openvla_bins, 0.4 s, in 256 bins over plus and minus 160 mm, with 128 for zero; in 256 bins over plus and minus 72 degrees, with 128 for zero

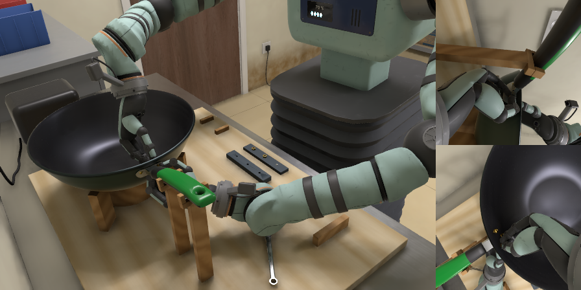R -116 22 668, 60 73 -33, -42 64 64, 0, tips 10 38 102, 18 44 104, 3 48 104. L -107 35 665, -63 -78 4, 78 -63 3, 0, tips 17 -30 90, 16 -46 91, 5 -37 54. Base. Camera 1397, -7 -83 -56

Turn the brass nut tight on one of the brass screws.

128 128 128 128 128 128 0 128 128 128 128 128 128 128 128 128 128 128 127 143 139 121 12 128 132 129 128 124 129 128 128 128 128 128 128
